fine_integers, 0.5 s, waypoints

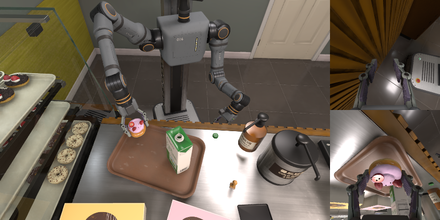R 562 -353 976, 34 20 -92, -36 93 7, 76. L 494 87 723, 16 -59 -79, -96 -26 0, 44. Camera 1078 -330 1687, -63 13 -76, 22 97 -2
56158,-35317,97650,-4799,27140,1949,7638,49422,8652,72333,21118,-16101,7146,4404

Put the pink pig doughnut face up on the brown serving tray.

58914,-34360,93984,-5556,26190,1407,7483,49382,8633,72377,21102,-16096,7153,4404
